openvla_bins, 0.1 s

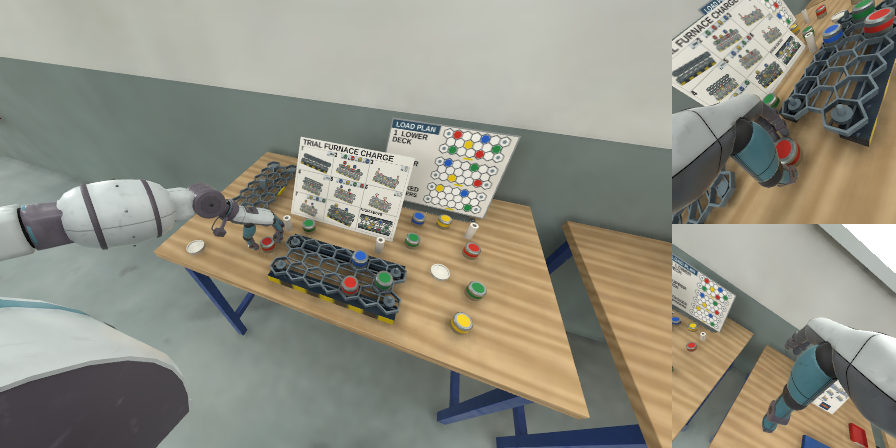R 769 -90 163, 0 70 72, 34 -67 66, 119, tips 21 -14 152, 30 130 154, 6 130 155. L -242 59 823, 0 70 72, -84 38 -38, 56, tips 22 -20 153, 34 -96 155, 9 -96 155. Base. Head 20 46. Camera 674, 0 -69 -72

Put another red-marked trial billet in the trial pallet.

128 128 128 128 128 128 255 128 128 128 128 128 128 128 128 128 128 128 129 128 128 128 102 128 128 128 128 129 128 128 129 128 128 128 128 128 128
